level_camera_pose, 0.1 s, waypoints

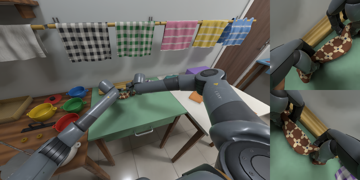R -43 520 576, -2 100 0, -51 -1 86, 3, tips 17 39 122, 25 60 124, 6 58 124, -14 43 57. L -173 521 530, 0 100 1, 20 1 -98, 11, tips 17 -36 122, 25 -62 124, 6 -65 124, -13 -41 60. Base. Head -17 40. Camera 1319, 0 64 77, 100 0 0
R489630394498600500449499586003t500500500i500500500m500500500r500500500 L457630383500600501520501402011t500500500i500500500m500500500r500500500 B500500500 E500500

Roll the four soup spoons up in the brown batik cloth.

R489630394498600500449499586000t501508497i500494498m500495498 L457631383500600501521501402000t500497499i500502499m500504499r500500499 E499500
